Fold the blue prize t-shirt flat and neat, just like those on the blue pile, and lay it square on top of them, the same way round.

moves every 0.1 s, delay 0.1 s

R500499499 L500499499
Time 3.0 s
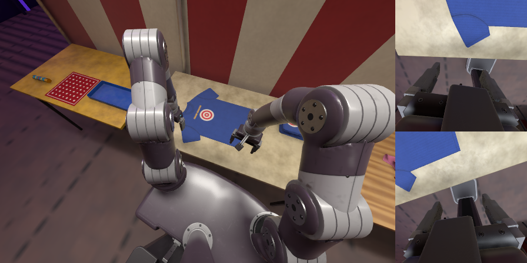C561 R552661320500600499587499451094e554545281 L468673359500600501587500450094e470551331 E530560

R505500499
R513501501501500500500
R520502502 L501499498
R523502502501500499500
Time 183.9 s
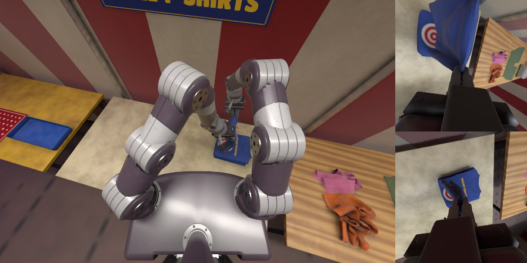C561 R552669371524597494594476475010e540564325 L544667336556582510582447478008e490557308 E500560

hold
hold
hold
hold
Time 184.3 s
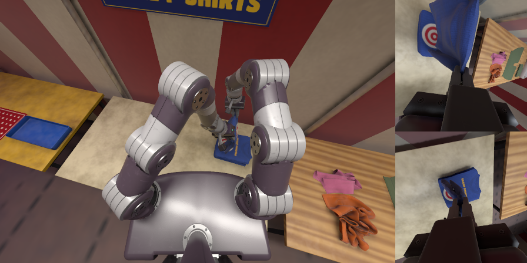C561 R553669370524597494594475475010e543564324 L545667335556582510582446478008e493557307 E500560

hold
R499499499 L499499499
hold
hold
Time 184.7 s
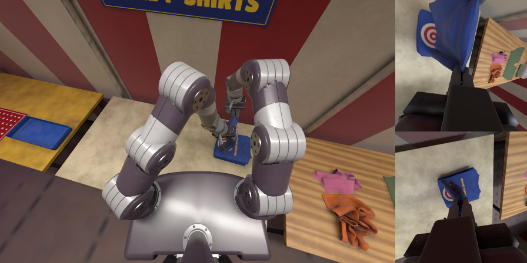C561 R553669370524597494594476475010e542564324 L545667335556582510582447478008e492557307 E500560

hold
hold
hold
hold
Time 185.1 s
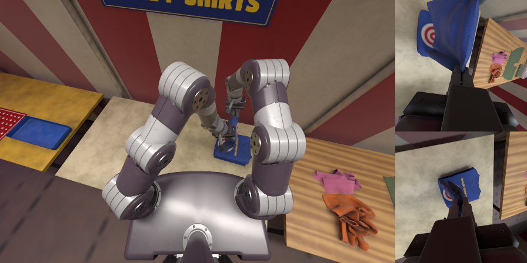C561 R553669370524597494594475475010e542564324 L545667335556582510582447478008e492557307 E500560

hold
hold
hold
hold
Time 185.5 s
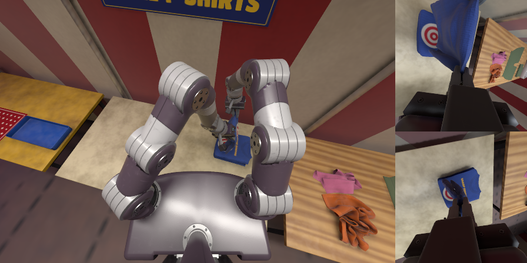C561 R553669370524597494594475475010e542564324 L545667335556582510582447478008e492557307 E500560

hold
hold
hold
hold
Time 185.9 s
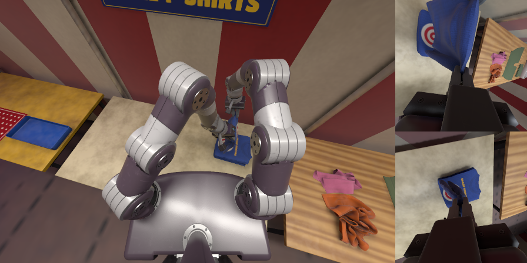C561 R553669370524597494594475475010e542564324 L545667335556582510582447478008e492557307 E500560

hold
hold
hold
hold
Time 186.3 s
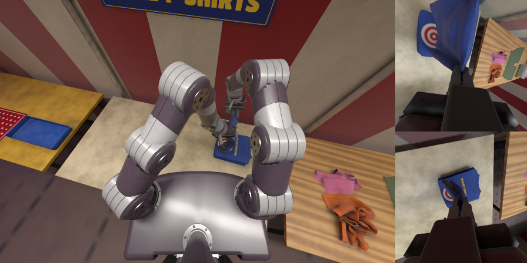C561 R553669370524597494594475475010e542564324 L545667335556582510582447478008e492557307 E500560

hold
hold
hold
hold
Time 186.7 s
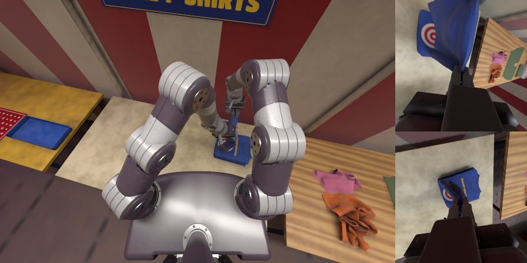C561 R553669370524597494594475475010e542564324 L545667335556582510582447478008e492557307 E500560

hold
hold
hold
hold
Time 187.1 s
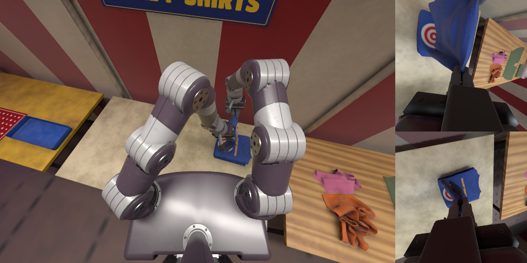C561 R553669370524597494594475475010e542564324 L545667335556582510582447478008e492557307 E500560

hold
hold
hold
hold
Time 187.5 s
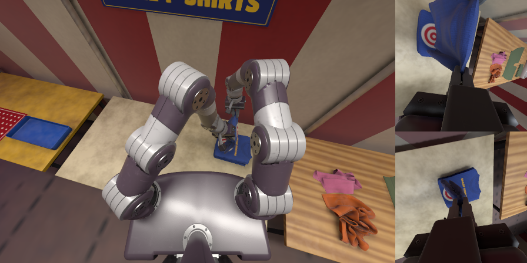C561 R553669370524597494594475475010e542564324 L545667335556582510582447478008e492557307 E500560

hold
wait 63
R503498498 L503499498
R506498497 L508499497
R509499496500500501500 L511499496
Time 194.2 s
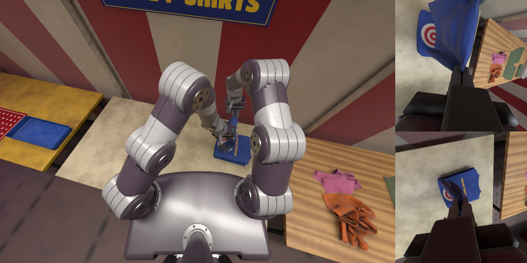C561 R553668370524597494594475475010e543564324 L545667335556582510582447478008e493557307 E500560

R511499495 L511499496500499499500
R513499495 L512499496500500498500
R513499495 L512499495500500498500
R513499496 L513499495500500498500
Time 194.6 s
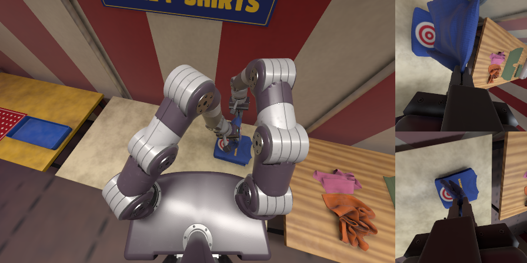C561 R558669369522597494594477475010e545563323 L550667334557582510581446478008e495558306 E500560

R514498495 L514499495500500498500
R516499494 L516499495499500498500
R517499494 L517499494499500498500
R518499494 L518499494500500498500
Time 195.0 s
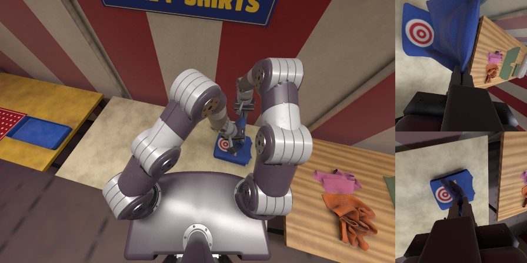C561 R565669367523597494594477475010e549562322 L557667332559580509580444479008e498560305 E500560

R519498494 L518499494500500498500
R519498494 L519498494500500497500
R519499494 L519498493499500497500
R520499493500500500500 L519499493499500497500
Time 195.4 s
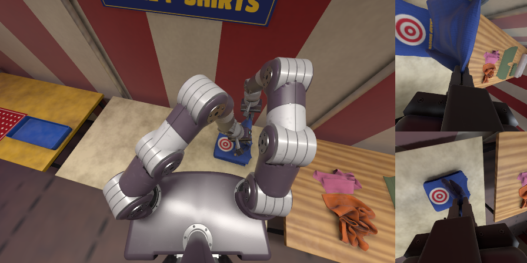C561 R572669365522597494594477475010e553562321 L565667330561579509579442479008e502562303 E500560

R520499493 L520500494
R520499493 L520499494500500498500
R521499493501500500500 L520498493500500497500
R521499493 L520499493500500497500
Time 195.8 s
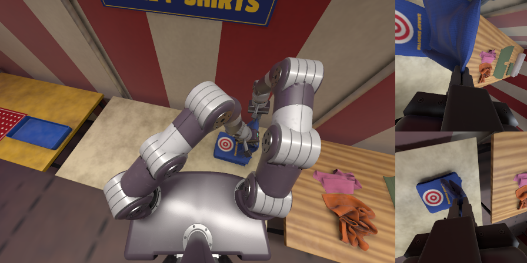C561 R581669363522597494594477475010e558561320 L574667328563578508577440480008e506565301 E500560

R521499493 L521500493500500497500
R521500494500500500500 L522500493499500497500
R522501494 L522500494499500497500
R521501494 L521501494
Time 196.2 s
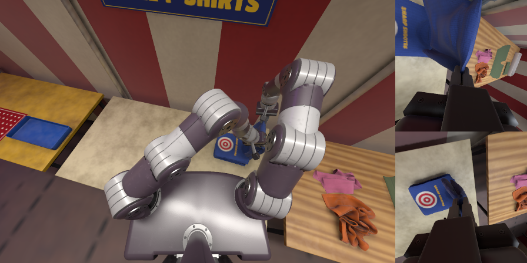C561 R589669361521598495594478475010e564561319 L582668326565576508575437480008e510568299 E500560

R520501493500500500500 L520501494500500498500
R519501493 L519501494500500497500
R518502494 L518501494
R516502495 L516503494500500498500
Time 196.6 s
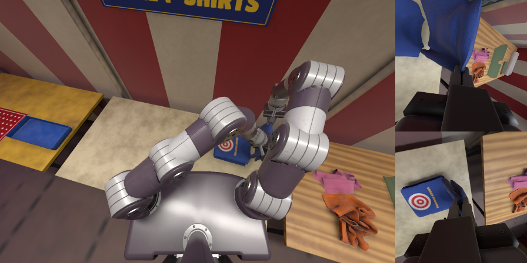C561 R599670358520598495595479475010e569562318 L592669324567574507573435481008e514573297 E500560

R515502495 L514503495500500498500
R513504495 L512504496
R511506495 L511506496500500498500
R510508496 L510508496
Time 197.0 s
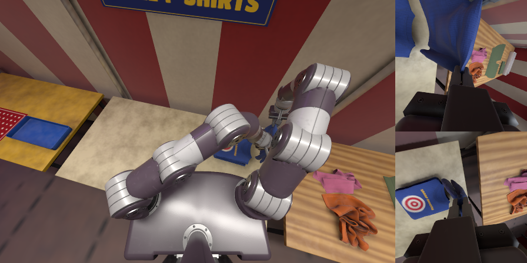C561 R606672357520598495595479475010e573564317 L598671322569573507572434481008e517577296 E500560

R509509496 L509509496
R508509497 L507509496500500499500
R506509497 L506509497
R505508497 L505508497
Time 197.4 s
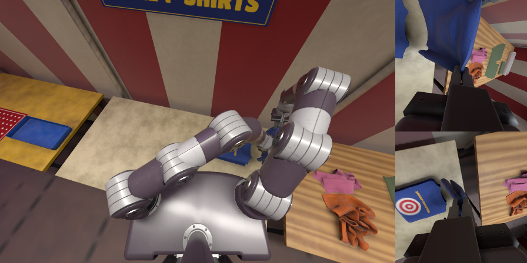C561 R610676356520598495595479475010e576567318 L603675321569572507571433481008e519583296 E500560

R504506498 L503507497500500499500
R502503498 L502503498
hold
hold
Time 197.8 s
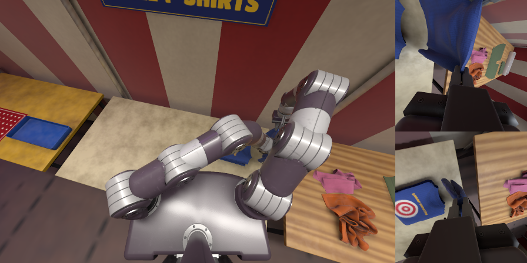C561 R612679355520598495594479475010e578570319 L605678320570571507571432481008e521587295 E500560

hold
hold
R499499499
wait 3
R499501499 L498501498
R499504499 L498504498
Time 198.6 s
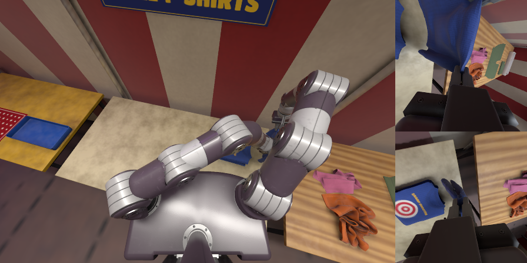C561 R613680355520598495594479475010e578570319 L605678320570571507571432481008e521587295 E500560

R498506499 L498506499
R497506499 L497507500
R495507500 L495508500
R494508500 L494508500
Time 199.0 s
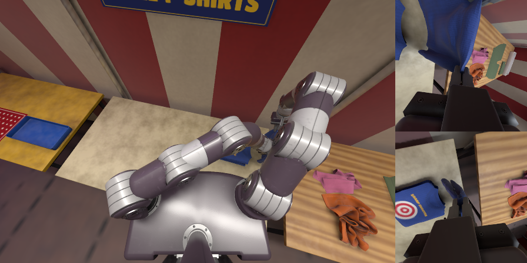C561 R612683355520598494594479475010e578572320 L604681320570571507571432481008e521588296 E500560

R494508500 L493508500
R494507501 L493508500
R493507501 L492508500
R491508501 L491508501
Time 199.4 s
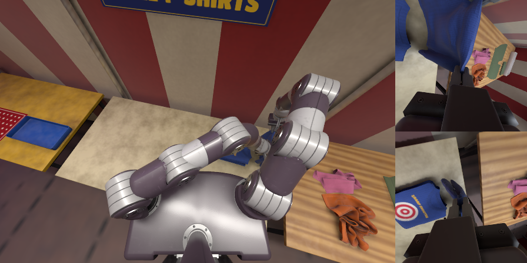C561 R610686356520598494594479475010e578574321 L602685321570571507571432481008e521591297 E500560

R489508501 L489508502
R488508502 L488507502
R487507502500500499500 L487506501
R486505502 L486506501
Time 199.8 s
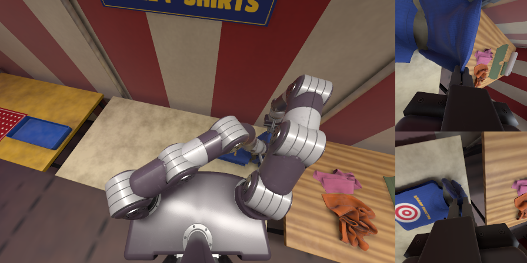C561 R606690357520598494594479475010e576577323 L598689322570571507571432481008e521592298 E500560

R485503503500500499500 L485504502
R485502503500500499500 L485502502
R485501503500500499500 L485501502
R485501503500500498500 L484501502500500501500
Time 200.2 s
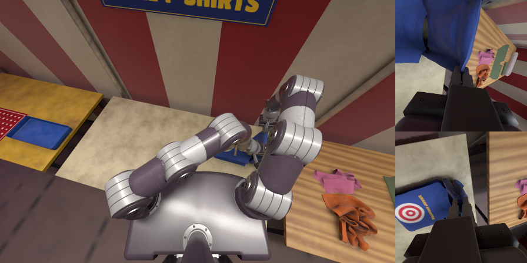C561 R601692358522597494594477475010e572578325 L593690323570571507571432481008e519591301 E500560

R484500503 L484501503
R483500503500500499500 L484501503
R483499503500500499500 L484500503500500501500
R484499503 L483499503
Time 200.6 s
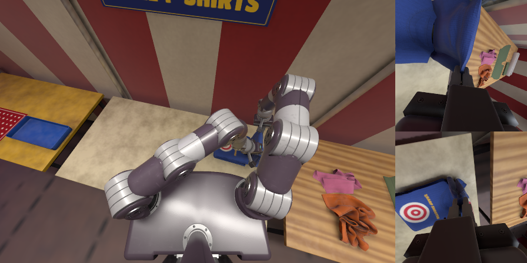C561 R594693360524597494594475475010e568579327 L586691325569572507572433481008e518590303 E500560

R484499503500500499500 L484499502
R485499503 L485499502
R485499503500500499500 L485499502
R486499503500500499500 L485499502
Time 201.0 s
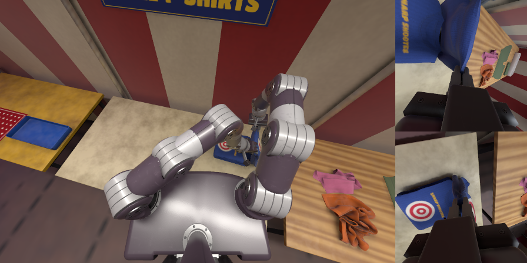C561 R589693361525597494593474475010e564579328 L581691326569572507572433481008e515587305 E500560

R486499502499500499500 L486499502500500501500
R486498502 L487498503
R487498502500500499500 L487499502
R488499502 L487499502
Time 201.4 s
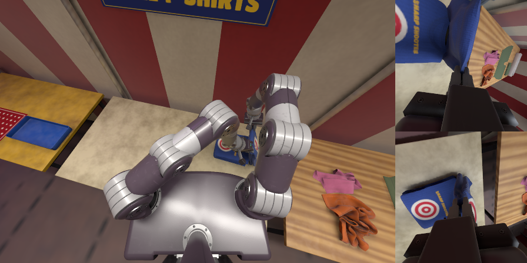C561 R583693363526596493593473475010e560579329 L575691328568573507573434481008e513586307 E500560

R488499502500500499500 L488499502
R489499502 L489499501
R490499502 L491499501
R491499501 L491499501
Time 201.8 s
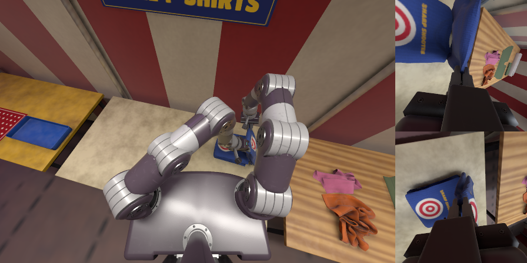C561 R578693364527596493593472475010e557580330 L570691329568573507573434481008e511585309 E500560

R492498501500500499500 L492499501
R493498500 L493499500
R495499500
L498499499
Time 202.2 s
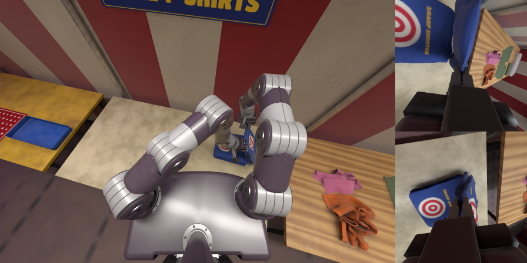C561 R575693365528596493592471475010e554580330 L568691330568573507573434481008e510584310 E500560

L499499499
hold
hold
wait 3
R497499500 L496499499
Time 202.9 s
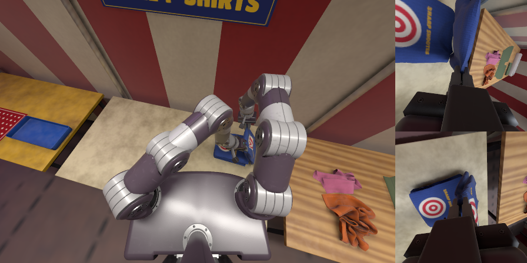C561 R575693365528596493592471475010e554580330 L568691330568573507573434481008e510584311 E500560

R494499500 L494500500
R491500501500500499500 L491501501
R489501501 L489501502
R488502502500500499500 L487501502
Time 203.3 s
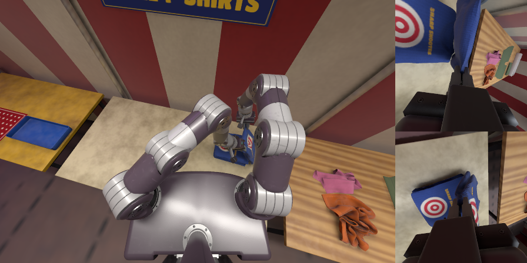C561 R573693365529596492592470475010e553580331 L565692330568573507573434481008e509584311 E500560

R487502502500500499500 L487502502
R486503503500500499500 L487503502
R486504503500500499500 L486504502
R485505502500500498500 L485505502
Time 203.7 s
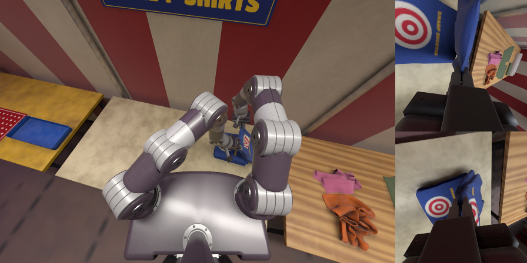C561 R569695367530595492592469476010e549582332 L561693332568573507573434481008e507585314 E500560

R485505502 L485506502
R485506503500500499500 L485507503
R486508503500500499500 L486508503
R487509503500500499500 L486509502
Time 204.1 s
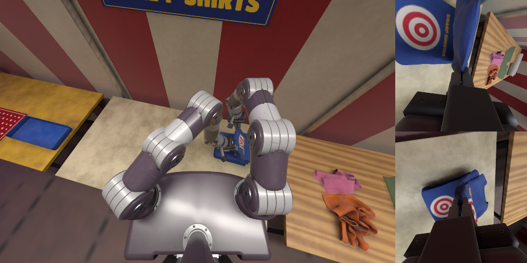C561 R562698368532594492591467476010e545586333 L555696333568573507573434481008e504587317 E500560

R486510502500500499500 L487510501
R487510502500500499500 L487511502
R487511502500500498500 L487511502
R488511502 L488511502
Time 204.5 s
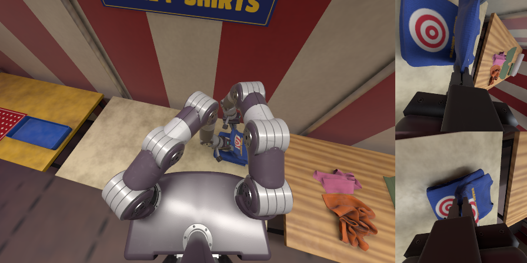C561 R557703370533594491591465476010e541591334 L549701335568573507573434481008e502590320 E500560

R489510502500500499500 L489510502
R490509502 L490509501
R491509501500500499500 L491509500
R492508500 L492508500
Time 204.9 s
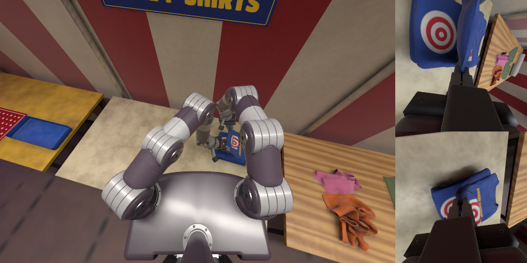C561 R553707371535593491590464476010e538596335 L545706336568573507573434481008e500595323 E500560

R493507500 L493507501
R494506500 L494506501
R495505501500500499500 L495505500
L497503499
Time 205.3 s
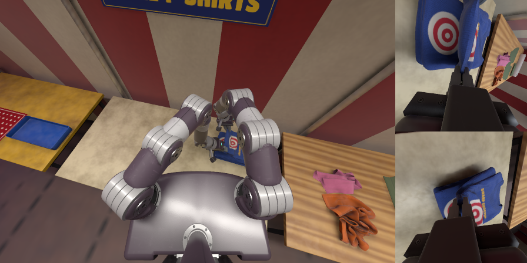C561 R551711371536593491590463476010e536600336 L543709336568573507573434481008e498598325 E500560

hold
L499499499
hold
hold
R498501499 L499500499
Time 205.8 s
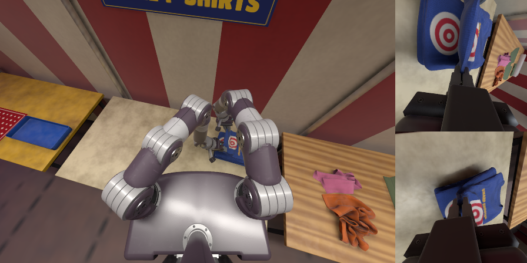C561 R550711372536593491590463476010e535601336 L542710337568573507573434481008e498599326 E500560

R497502499 L498502498
R496503499 L496504498
R495504499500500499500 L495504499
R495505499 L494505499
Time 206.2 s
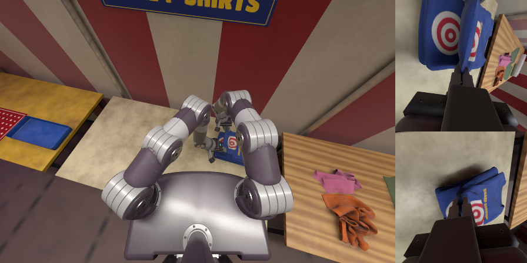C561 R549712371536593491590463476010e535602336 L542711336568573507573434481008e497600326 E500560

R494506499500500499500 L494505499
R494506499500500499500 L494506500
R494507499 L493507500
R493507500500500499500 L493508499
